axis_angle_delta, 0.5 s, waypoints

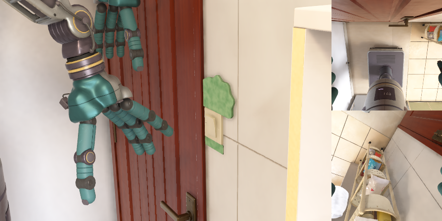R 417 -323 1230, 21 -13 -97, 85 50 12, 202, tips 0 -119 232, 37 116 235, 0 116 235, -37 164 207. L 553 -13 1437, 0 0 -100, 0 -100 0, 202, tips 0 120 232, 37 -117 234, 0 -117 234, -37 -117 234. Camera 91 -1283 1669, 41 87 -29, 90 -44 -4

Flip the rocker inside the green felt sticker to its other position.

done
